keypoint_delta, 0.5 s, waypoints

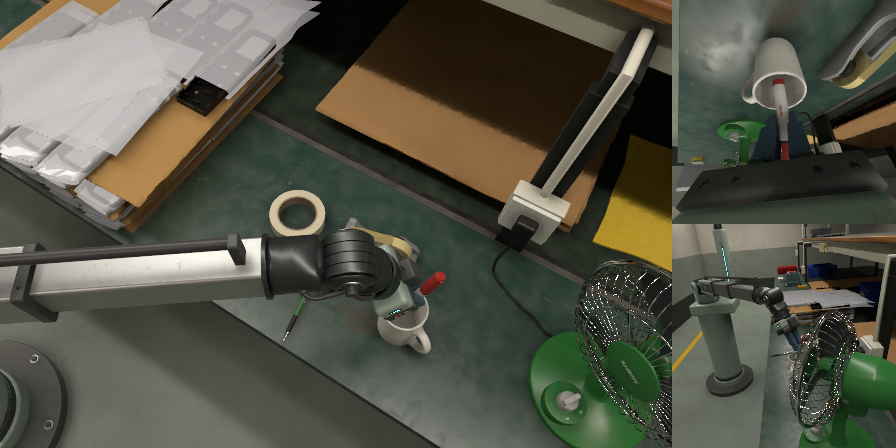R 145 763 309, 51 85 13, -25 0 97, 16. Camera 909, 3 87 50, 100 -3 0

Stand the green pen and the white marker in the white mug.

R500558500497501515505501485
